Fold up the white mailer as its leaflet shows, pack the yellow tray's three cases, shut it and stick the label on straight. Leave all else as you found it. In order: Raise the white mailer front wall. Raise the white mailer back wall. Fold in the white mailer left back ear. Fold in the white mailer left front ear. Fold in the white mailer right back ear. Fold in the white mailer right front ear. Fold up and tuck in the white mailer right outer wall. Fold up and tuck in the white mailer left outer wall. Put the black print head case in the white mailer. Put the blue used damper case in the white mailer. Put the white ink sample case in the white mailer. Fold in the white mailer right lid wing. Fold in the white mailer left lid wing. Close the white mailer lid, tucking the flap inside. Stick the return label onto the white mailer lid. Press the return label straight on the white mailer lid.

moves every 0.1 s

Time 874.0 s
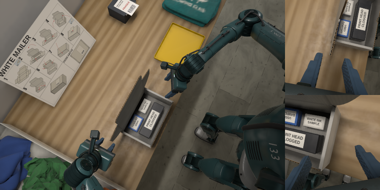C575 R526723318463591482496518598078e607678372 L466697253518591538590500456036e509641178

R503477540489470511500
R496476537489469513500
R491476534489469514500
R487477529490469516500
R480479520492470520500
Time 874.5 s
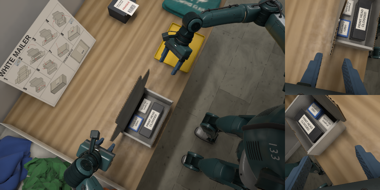C575 R524710338464575444441528576078e618674377 L466697253518591538590500456036e509641178

R473484509495472524500
R466487501498474528500
R468492496500479525500
R481496496500489515500
hold
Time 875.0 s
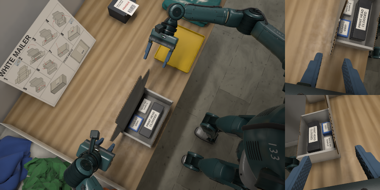C575 R510704339464557426411501545078e604679371 L466697253518591538590500456036e509641178

R500500500501500501500
hold
hold
R492512485500500500460 L504519508
R485523471500501500460 L507537516
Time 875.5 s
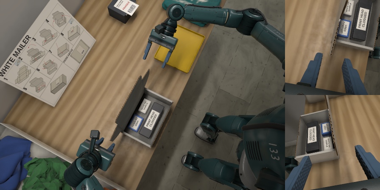C575 R509706337463557427411499545074e604680370 L467699254518591538590501456036e508642179

R483526467500501500462 L508542517
R487520475500500500500e489507490 L505531513500500500500e497510511
R494511486 L504516507
R498503495 L502505503
hold
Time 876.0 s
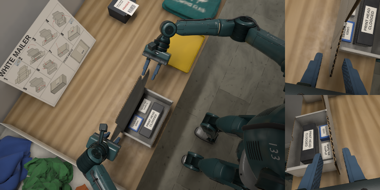C575 R504714326463557427411500545036e599684366 L469713260519591538590500456036e507647183

hold
hold
hold
R500500500500500500464 L500500500500500500464
hold
hold
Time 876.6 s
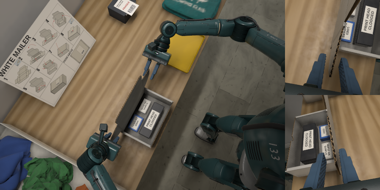C575 R504714326463557427411500545020e599684366 L469713260519591538590500456020e507647183

hold
hold
R500500500
hold
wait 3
R502501498500512500500 L503500499500488500500
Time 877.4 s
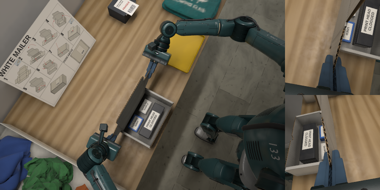C575 R504714326463557427411500545002e599684366 L470713260519591538590500456002e507647183

R505501496500524500500 L508500497500477500500
R508501493501529500500 L511500497500472500500
R507501493500529499500 L511500498500471499500e507489481
R506501493500527499500 L510500500499472499500e506486487
R505502493500525499500 L510500501499474499500e504487493
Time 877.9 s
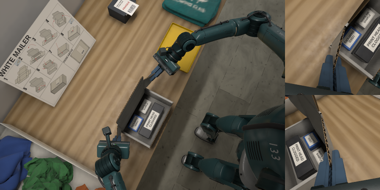C575 R507714324433557452442500581002e615683372 L474713259499591542600501501002e511643173

R505502492500525499500 L510500501500474499500
R504502491500525500500 L510500502500474499500
R503502490500526500500 L510500502500473499500
R502501490500527501500 L510501503500472499500
R501501490500528501500 L511501504501472500500
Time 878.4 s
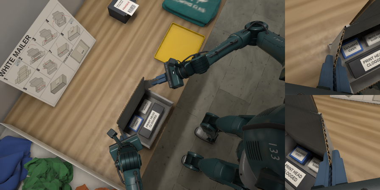C575 R509714319418556488485499599002e616695365 L479713260478590538588502547002e512637172

R500502491500529502500 L511502505501471500500
R500502491500529503500 L511503505502471501500
R501502491501528505500 L512504505503472502500e494499517
R502503491501526507500 L512505504504474503500
R504504491502522510500 L512507502506478505500
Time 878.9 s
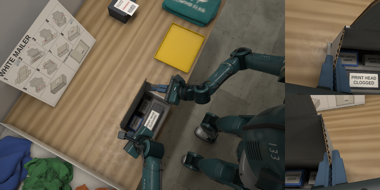C575 R510715314419550531535499593002e608712344 L485713263456586527554502584002e509637179

R506506492504516513500 L512509499507484509500
R509508493505509515500 L512511496508491511500
R510509495507504516500 L512513494508496513500
R511510495508501516500e517504502 L511514493507499514500e499522499
R510511496508499516500e508500503 L510514493507501514500e500526498
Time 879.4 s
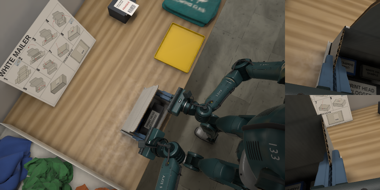C575 R514719310415522548549501587002e613717336 L490718262433567532541498591002e508647180

R510511497509497515500e515501505 L509515493506502514500e503532494
R508509498507497512500 L507512494504502511500e504529492
R504504499 L503507497501501504500e502512496
R501501500500500501500 L500503499e501503499
Le500499500
